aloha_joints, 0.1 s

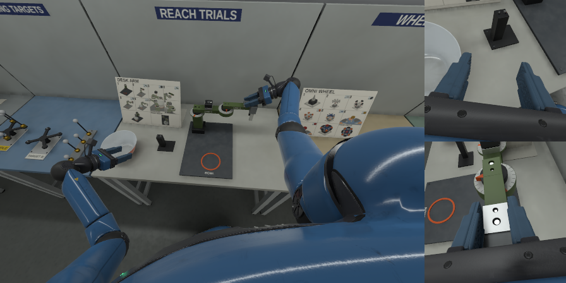R joints 37 53 42 60 -104 87, 657 -421 253, 35 79 -51, 91 -41 1, 34. L joints 23 17 94 -128 90 -65, 605 249 174, 50 -65 -57, -79 -61 0, 63. Torso joints 756. Base. Camera 94 -20 812, 55 -20 -81, -33 -94 0
[0.400, 0.295, 1.633, -2.225, 1.575, -1.132, 0.67, 0.654, 0.923, 0.739, 1.046, -1.817, 1.525, 0.36, 0.756, 0.000, 0.000, 0.000]

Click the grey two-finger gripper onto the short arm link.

[0.392, 0.301, 1.628, -2.231, 1.572, -1.126, 0.67, 0.651, 0.935, 0.678, 1.027, -1.797, 1.486, 0.00, 0.755, 0.000, 0.000, 0.000]
